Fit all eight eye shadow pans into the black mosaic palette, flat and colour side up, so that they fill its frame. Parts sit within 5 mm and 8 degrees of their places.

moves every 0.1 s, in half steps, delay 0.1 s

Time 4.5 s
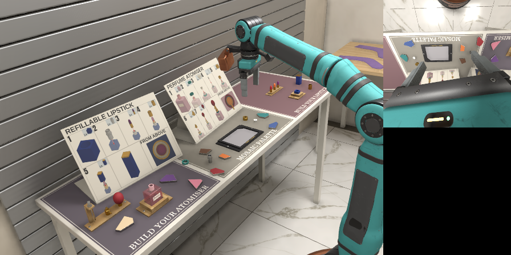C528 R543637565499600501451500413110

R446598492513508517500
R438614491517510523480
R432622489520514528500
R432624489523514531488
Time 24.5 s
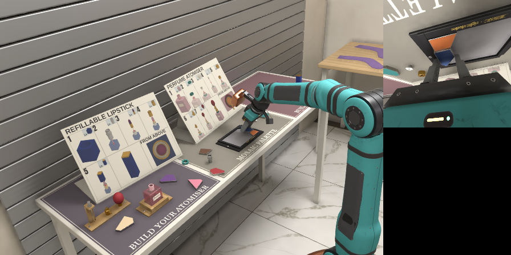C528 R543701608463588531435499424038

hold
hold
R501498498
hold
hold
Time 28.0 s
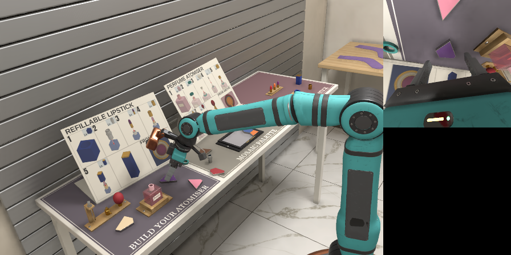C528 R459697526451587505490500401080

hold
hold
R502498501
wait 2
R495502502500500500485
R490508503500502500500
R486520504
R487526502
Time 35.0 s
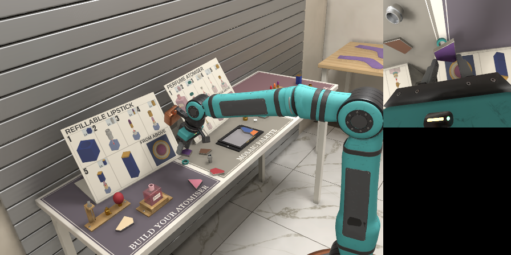C528 R476689556461589523435492425045

R575492571488562517500
R575494571486562516500
R577494569486562516500
R578494567483562511500
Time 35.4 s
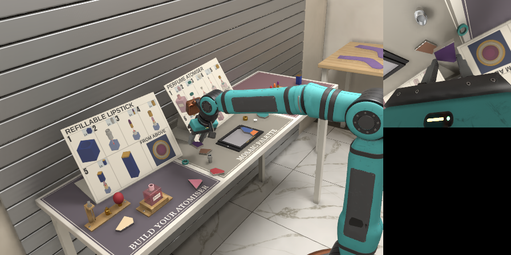C528 R489688569462588530413478455045

R578496567483564507500
R578498567483564500500
R579498566486562493500
R581498564488562487500
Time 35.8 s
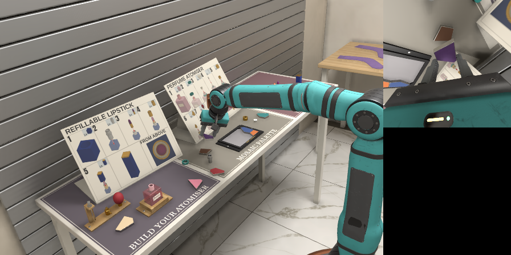C528 R503688581472590533404473494045

R582498562489562482500
R581500564495560477500
R581500564499558472500
R585502566502556469500
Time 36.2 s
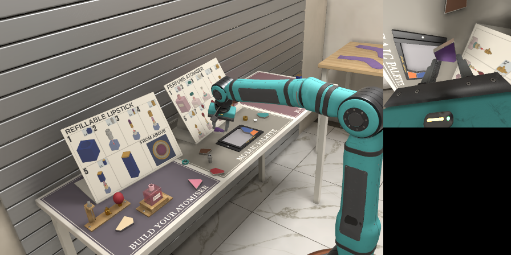C528 R517688592496594535406485530045

R587502566507554468500
R585508566510550472500
R580516562511544474500
R561532549511534481500
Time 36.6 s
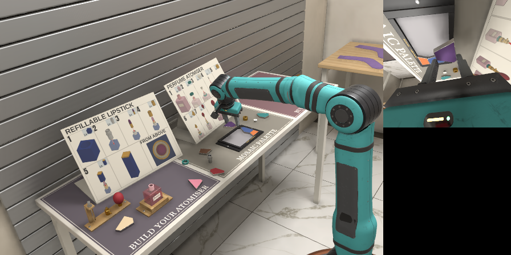C528 R532689604523591536418498558045

R544544532510524484500
R523544514
R509536503
R503518499
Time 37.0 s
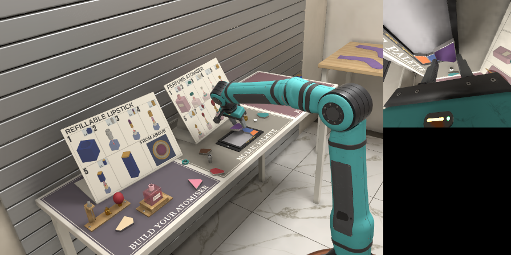C528 R538697608533587536425501566045

hold
hold
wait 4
R499496496500502500500
hold
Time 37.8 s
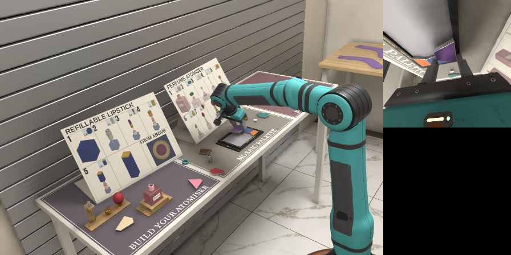C528 R538698608533587536425501566045

hold
hold
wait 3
R502500494
R505502493503502499500
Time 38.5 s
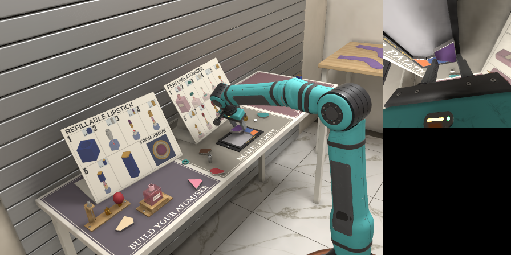C528 R537698608533587536425501566045

R505502493
R503502497
R501502498500500500500
R501504498
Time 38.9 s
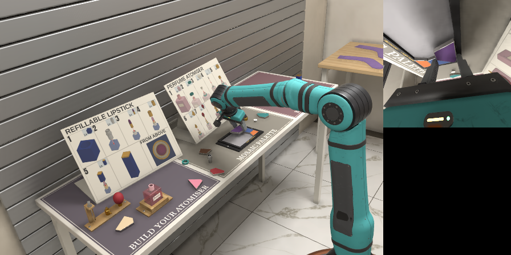C528 R538699608534587537426501567045

hold
R501500498
R502498501
R501498503
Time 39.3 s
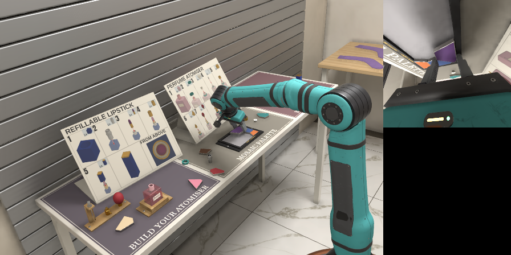C528 R538700608534587536426501567045

R501498503
hold
hold
hold
R501496498500500500510
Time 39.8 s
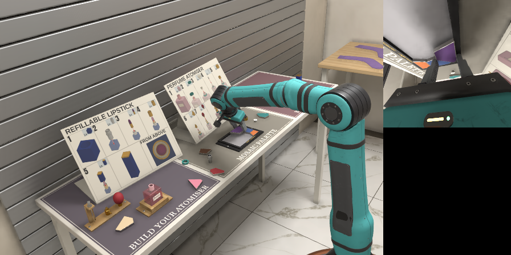C528 R538700608534587536426501567045

R501496498500500500508
hold
hold
R501498496
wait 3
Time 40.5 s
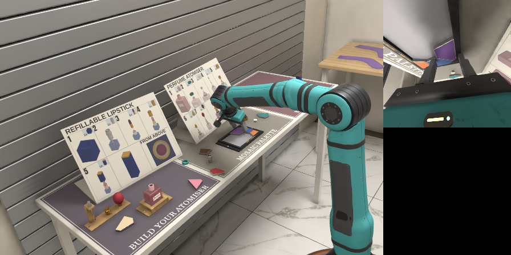C528 R538700608534587536426501567053

R501484498
R499468497501500503500
R491450490501506515500
R479442482502512530519
R459448467504518550500
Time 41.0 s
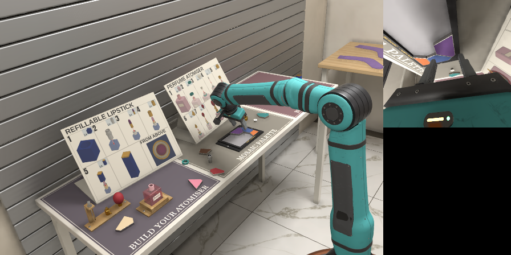C528 R537695608530588536427497569053

R441458456504524563500
R430472446503530571500
R424478444500536574500
R424484440495542568500
